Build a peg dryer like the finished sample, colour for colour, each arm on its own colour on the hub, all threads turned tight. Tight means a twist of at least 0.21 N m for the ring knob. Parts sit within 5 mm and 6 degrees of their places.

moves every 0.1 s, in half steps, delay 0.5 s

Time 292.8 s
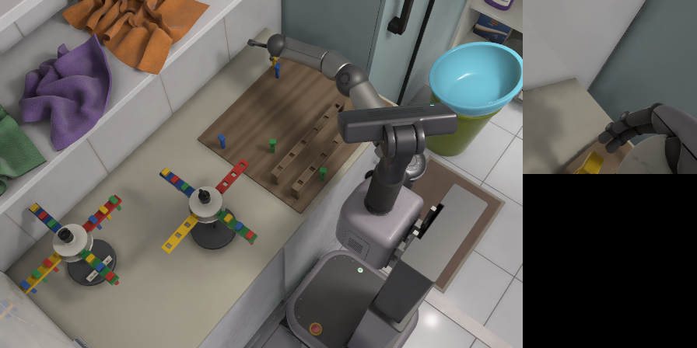C562 R498855553477597511542500591031t513518605i520561605m505561606r492534555e552795475

Rt500503499i500499500m500498499
Rt501510497i500498499m500496498r500500499
Rt501516496i499496499m499493498r500500497
R500494494t501515495i499494498m499492497
R494474483500494500500t501514496
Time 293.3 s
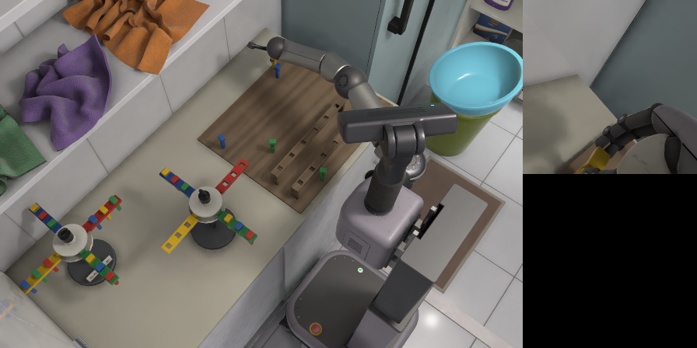C562 R498857553476597511542500591019t513522605i520554606m506554606r492534555e551796475

R484450464500488500500i499493498r500500498
R467430426500476500500r500500498
R450424389500464500500r500500498
R439424362500456500500
R433426348500452500500t500514496r500500498
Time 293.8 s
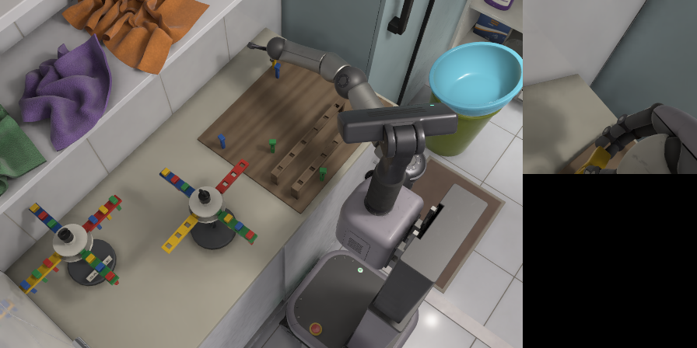C562 R497856552477597511541500591017t513524604i519555605m505554605r492534553e552796475

R430428343500452500500
R428430342500452500500
R430430340499452501500r500501498
R434430339497450500500
R442430335497450500500
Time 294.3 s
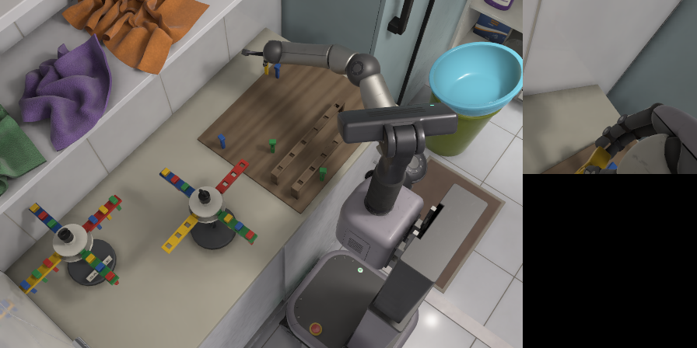C562 R488843534475597506520500598017t513524604i519554605m505554605r492534550e560780474

R454432332500450500500
R466436327500452500500r500501499
R477438324500452500500
R487440322500452500500
R490440322500452500500
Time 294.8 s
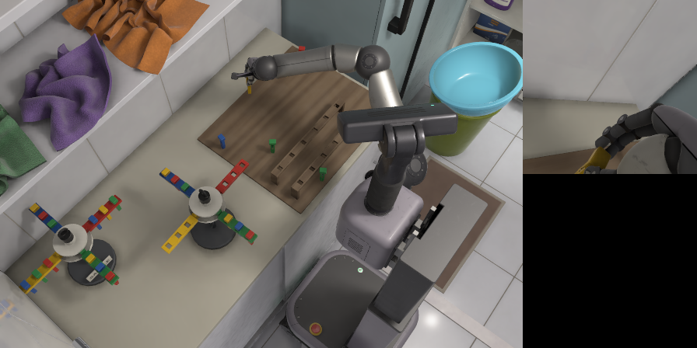C562 R475830503474597497488500599017t513524604i519554605m505554605r492535548e562769470

R491440323500450500500
R491440323499450499500
R491440323499450499500
R493444325499452499500
R492462335500454500500
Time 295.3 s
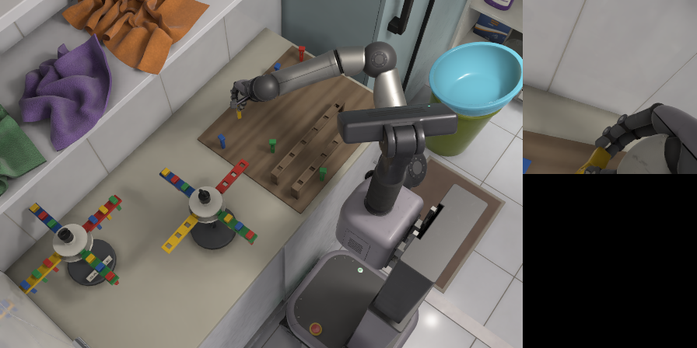C562 R470818470476596489458499591017t513524604i519554605m505554605r492536547e564760464

R493486355500460500500
R496518398499470501500
R498540441
R499538475
R500526492
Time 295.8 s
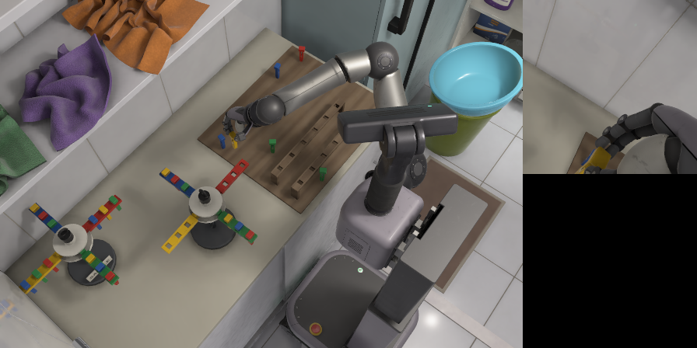C562 R469808436481597482431500572017t513524604i519554605m505554605r492536547e562753457

hold
hold
hold
hold
hold
